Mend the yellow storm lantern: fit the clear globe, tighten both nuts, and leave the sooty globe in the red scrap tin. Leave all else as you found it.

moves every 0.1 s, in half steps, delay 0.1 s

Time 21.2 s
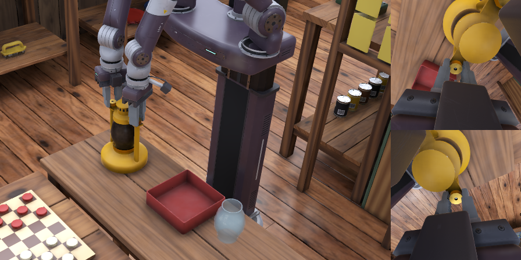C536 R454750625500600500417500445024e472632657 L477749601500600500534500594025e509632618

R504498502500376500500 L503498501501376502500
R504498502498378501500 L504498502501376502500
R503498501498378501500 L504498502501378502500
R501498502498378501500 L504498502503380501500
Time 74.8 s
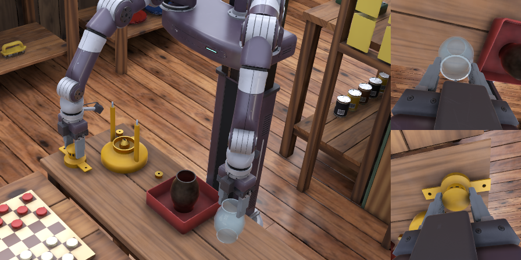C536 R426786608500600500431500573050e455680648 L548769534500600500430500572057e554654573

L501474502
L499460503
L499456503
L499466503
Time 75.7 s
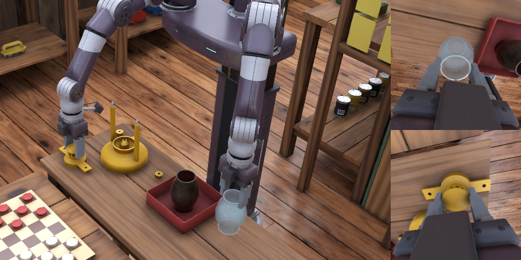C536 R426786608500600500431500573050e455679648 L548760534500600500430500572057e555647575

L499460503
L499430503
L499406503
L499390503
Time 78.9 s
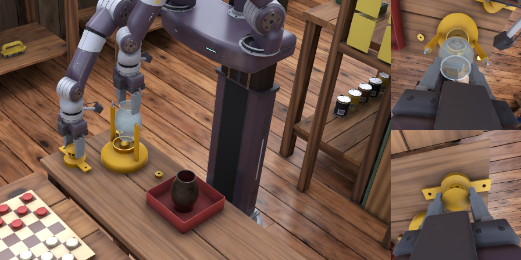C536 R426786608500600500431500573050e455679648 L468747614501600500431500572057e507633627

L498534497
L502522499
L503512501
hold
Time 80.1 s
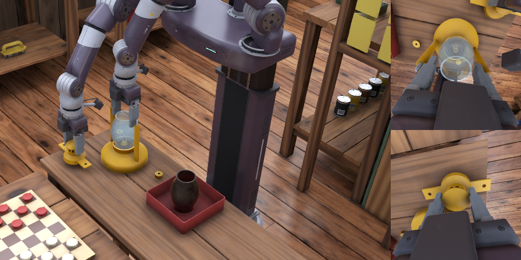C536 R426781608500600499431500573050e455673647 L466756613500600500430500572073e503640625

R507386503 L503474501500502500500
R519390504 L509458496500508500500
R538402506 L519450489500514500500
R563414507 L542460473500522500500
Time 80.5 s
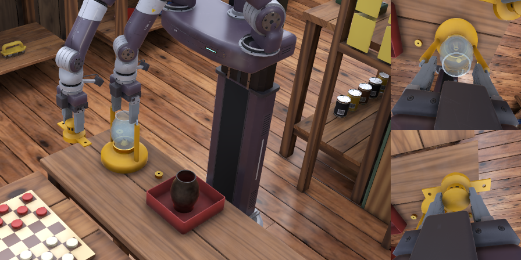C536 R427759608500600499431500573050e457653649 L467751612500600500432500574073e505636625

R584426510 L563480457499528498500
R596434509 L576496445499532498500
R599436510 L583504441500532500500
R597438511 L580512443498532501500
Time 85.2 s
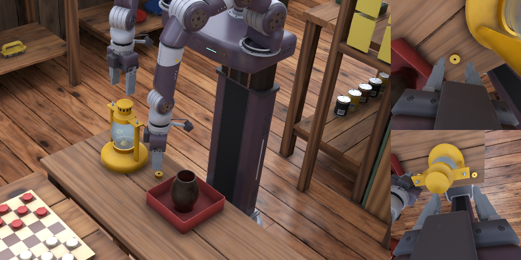C536 R462734626500600499431501572065e478618661 L494782593500600500503500600041e510658605

R480538587
R484554565
R491574540503500501476
R496590519
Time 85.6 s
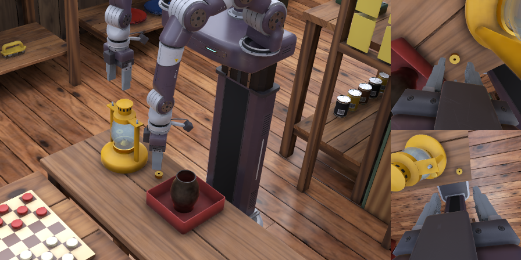C536 R457743644500600499431501572065e470620664 L494782594500600500503500600041e510658605

R501600504
R501604502
R503600501
R503596501
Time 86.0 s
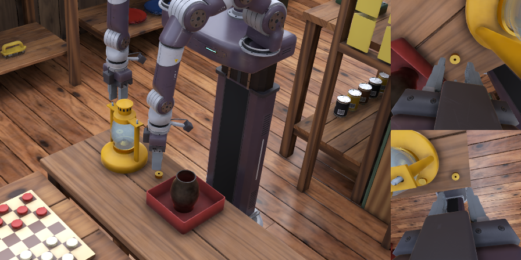C536 R456764646501600501431500572041e463637655 L494782593500600500503500600041e510658605

R503582501
R501558502
R500530500
hold
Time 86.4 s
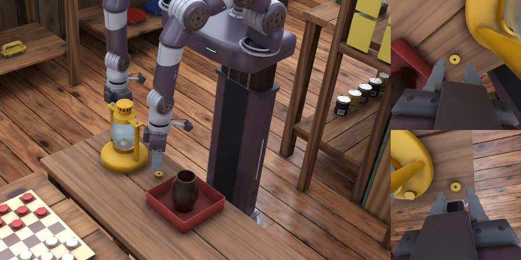C536 R457781646501600501431500572041e460654650 L494782593500600500503500600041e510658605

hold
hold
R504510502498498501500 L504508499
R504522502 L506520498
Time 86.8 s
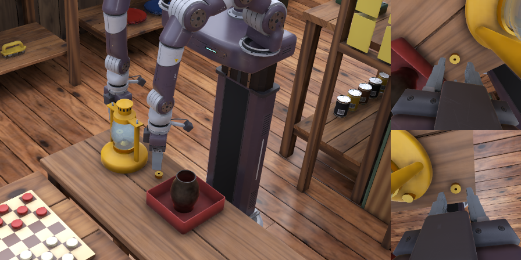C536 R457782646500600500431500572041e460655650 L494782593500600500503500600041e510658605

R505536504 L507534500
R508542504 L508544502
R506542505 L507544500
R504534502 L506534501
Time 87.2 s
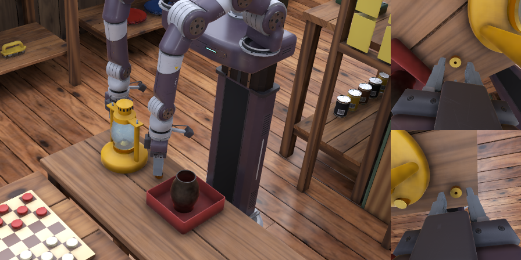C536 R458790647500600500430500572041e460662649 L495789593500600500503500600041e509664604

R501524502 L504522502
R501514502 L501514502
hold
hold
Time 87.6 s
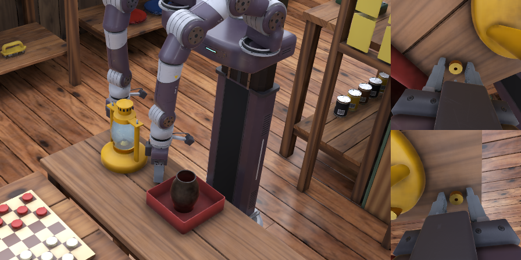C536 R458795647500600500430500572041e459668648 L496795593500600500503500600041e509670603

L501498502
R501498502500500500460 L501498502500500500460
R501498502500500500460 L501498502500500500460
R501498502500500500467 L501498502500500500460
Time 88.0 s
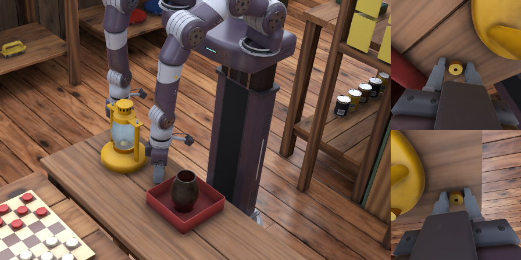C536 R458796647500600500430500572025e459668648 L496795593500600500503500600041e509670603

hold
hold
hold
L501498502498500501477
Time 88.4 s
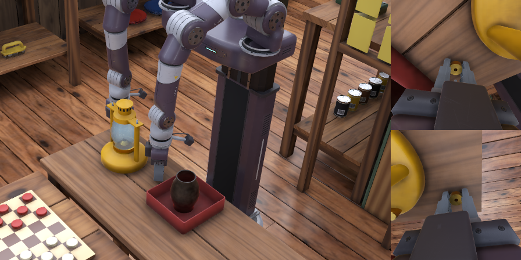C536 R458796647500600500430500572024e459668648 L496795593500600500503500600023e509670603

hold
R500496500 L501496502500500500500
R500490500 L501490502
R501482502 L500482500
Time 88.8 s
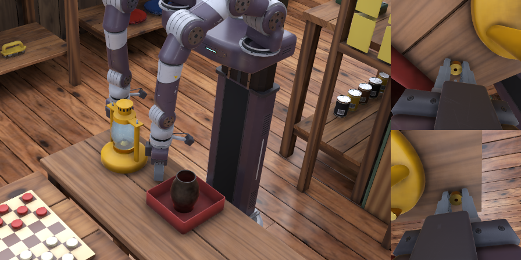C536 R458795647500600500430500572024e459668648 L496795593500600500503500600023e509670604

R501474502 L501472502
R501472502 L501470502
R501476502 L501476502
R501486502 L503488501
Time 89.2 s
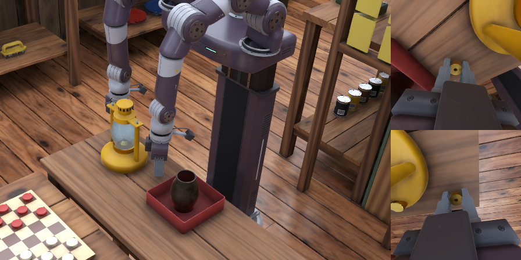C536 R458790647500600500430500572024e459664649 L496790593500600500503500600023e509665604

hold
L501498502
hold
hold
hold
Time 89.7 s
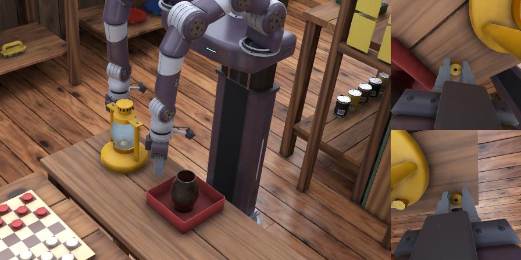C536 R458789647500600500430500572024e460662649 L496789593500600500503500600023e509664604

hold
L503498501
hold
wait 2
R503488501500484500500 L501484502500490500500
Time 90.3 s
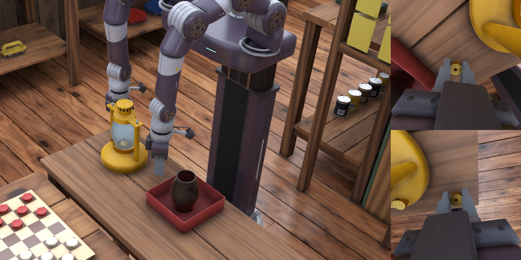C536 R458789647500600500430500572024e460662649 L496789593500600500503500600023e510664604

R503474501500464500500 L501468502500478500500
R501454502498436501500 L503442501500460500500
R502436503500410500500 L501420502500444500500
R501426502500394500500 L499404503500434500500
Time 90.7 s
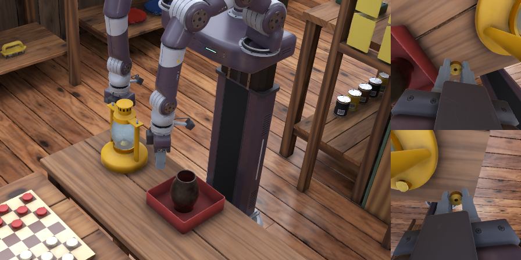C536 R458783647500600499410500544024e460657650 L496780593500600500482500598023e511658604

R501424502501390502500 L498402504502430499500
R501426502501394502500 L487410506502432499500
R501432502501400502500 L477422509502438499500
R500438500500406500500 L468430510500442500500
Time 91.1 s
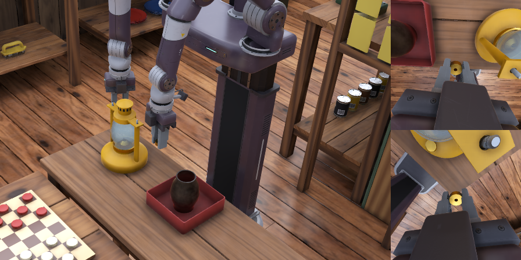C536 R458767647500600499405500468024e463642654 L494761594500600499438500578023e515640608

R500444500502414499500e505448511 L462438512501446502500
R502448499502420499500e514454520 L461444514503450501500
R504444488501406497500e520454522 L456440518502446499500
R501440473499392498500 L451432517500440500500
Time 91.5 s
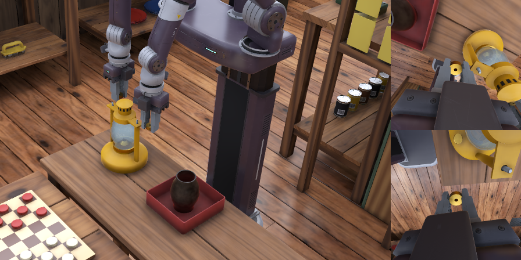C536 R458755646500600500442500419024e465631657 L486749596500600500413500548023e516632614

R498446458500386500500 L457442515500448500500
R494450446500384500500 L471458510501464502500
R494454439500386500500 L485478506501480502500
R495458440500392500500
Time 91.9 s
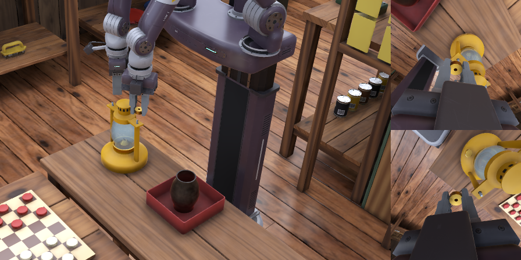C536 R457744636501600500520500402024e470623660 L478738598500600500402500517023e516626619

R497466453498414501500
R498476470498440501500
R500486486500468500500
R499494496500488500500 L501498502
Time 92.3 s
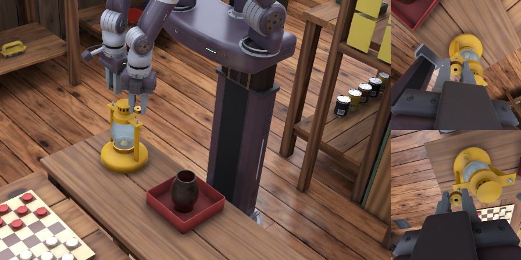C536 R456738627500600500569500428024e473621659 L478738598500600500401500516023e516626619

hold
hold
R501508497 L500504507
R498516494 L501512512
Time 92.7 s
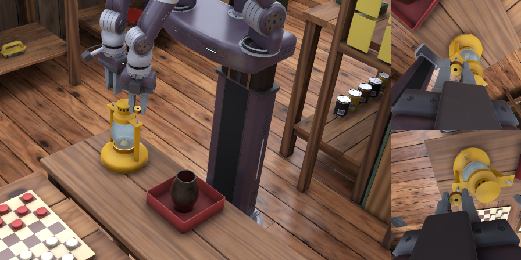C536 R455738627500600500571500429024e473621659 L478738598500600500401500516023e516626619

R496524491 L499520516
R494528492 L499524516
R497528495497502499500 L500524510
R500524500 L501520504
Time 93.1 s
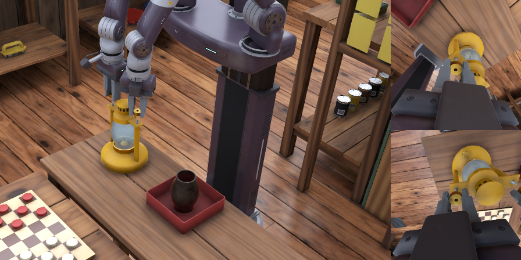C536 R454744625500600501571500429024e472626656 L477743601500600500401500516023e514628620

R503522501 L502518503
R503520501 L502516503
R501514502 L503516501
R501508502 L503516501
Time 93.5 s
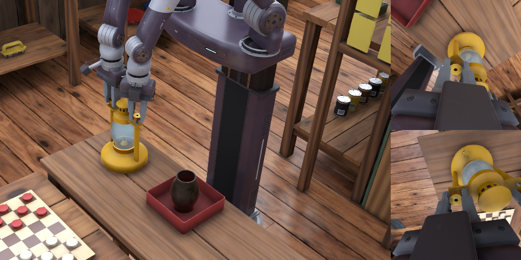C536 R454749625500600500570499429024e470629654 L477747601500600500401500516023e512631619

L501512502
L501506502
R501500502
hold
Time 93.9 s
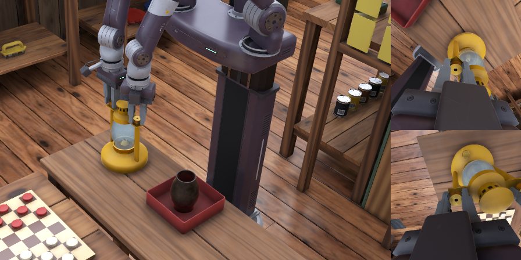C536 R454749625500600500570500429024e470630654 L477749601500600500401500516023e511633618

hold
R501500502500548500500 L500500500498548501500
R501500502500598500500 L500500500498598501500
R501500502500620500500 L500500500498620501500
R501500502500622500500 L500500500498622501500
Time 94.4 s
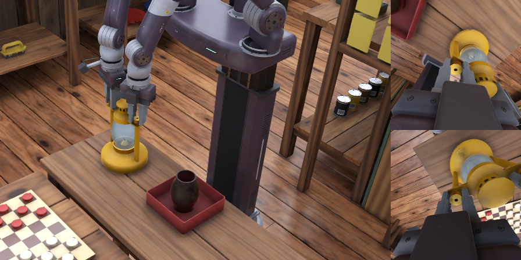C536 R454749625500600500542500409024e470630654 L477749601500600500412500548023e511633618

R501500502500622500500 L500500500498622501500
R501500502500624500500 L500500500498624501500
R501500502499622498500 L500500500498624501500
R499500503499622498500 L500502500498624501500
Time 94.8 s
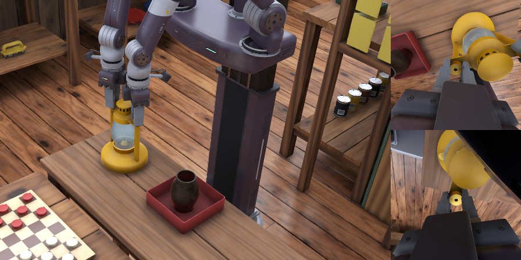C536 R454750625500600500456499410024e470630654 L477749601500600500481500598023e511633618

R499500503500622500500 L500502500498624501500
R499500503500624500500 L501502502498624501500
R499500503500622500500 L501502502498622501500
R499500503500622500500 L501502502498624501500
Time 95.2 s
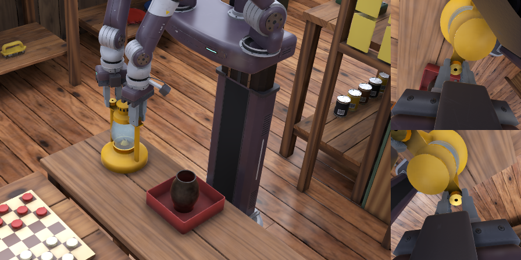C536 R454750625499600500403499477024e470630654 L477749601500600501565499576023e511633618

R502500503499622498500 L501502502498624501500
R502500503499624498500 L501502502498624501500
R502500503499622498500 L501502502498622501500
R502500503499620498500 L501502502498620501500
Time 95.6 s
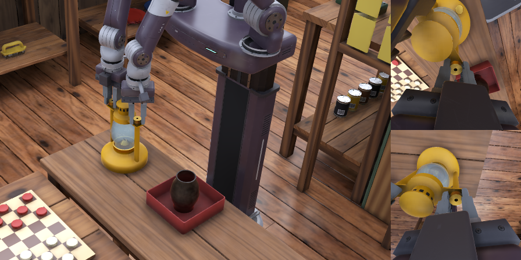C536 R454750625499600500421500561024e471630654 L477749601501600501600499498023e511633618

R502500503499608498500 L501502502498608501500
R502500503502586499500 L501502502499588503500
R502500503502550499500 L501502502499552503500
R502500503500520500510 L501502502500522500510
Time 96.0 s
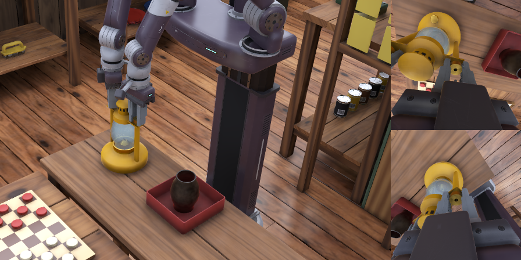C536 R454750625499600500485500599024e471631654 L477749601500600500571500430023e511633618

R502500503500504500506 L501502502500504500507
hold
hold
R500498500500490500500 L501496502500492500500
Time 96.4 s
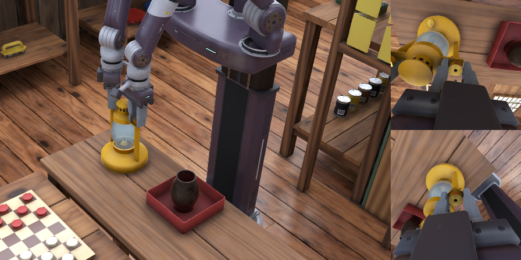C536 R455750625500600500495500600030e471631654 L477750601500600500564500423030e511634618

R500496500500448500500 L501496502500452500500
R501496502500404500500 L501496502500406500500
R501498502500382500500 L501496502500382500500
R501498502500378500500 L501498502500376500500
